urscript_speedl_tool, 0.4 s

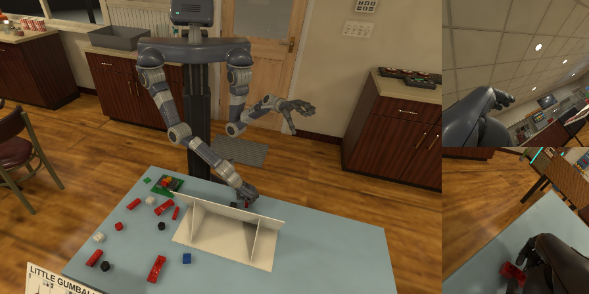R 151 947 796, 0 100 0, 100 0 -9, 12, tips 18 28 106, 17 66 107, 6 43 75, -10 40 66, -21 39 59. L 320 507 814, 33 37 -87, -13 93 35, 96, tips 15 12 123, 21 -106 124, 4 -106 125, -13 -107 122, -28 -104 102. Base. Camera 955, 2 61 79, 100 -3 0

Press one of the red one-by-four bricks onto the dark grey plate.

speedl(in_tool([0.000, 0.000, 0.000, 0.00, 0.00, 0.00]), a=5) # right
rq_move(241) # right
set_thumb([0.000, 0.000, 0.000]) # right
set_index([0.003, -0.012, 0.000]) # right
set_middle([0.000, 0.000, 0.000]) # right
set_ring([0.000, 0.000, 0.000]) # right
set_little([0.000, 0.000, 0.000]) # right
speedl(in_tool([0.000, 0.000, 0.000, 0.00, 0.00, 0.00]), a=5) # left
rq_move(0) # left
set_thumb([0.000, 0.000, 0.000]) # left
set_index([0.000, 0.000, 0.000]) # left
set_middle([0.000, 0.000, 0.000]) # left
set_ring([0.000, 0.000, 0.000]) # left
set_little([0.000, 0.000, 0.000]) # left
set_base([0.000, 0.000, 0.000])
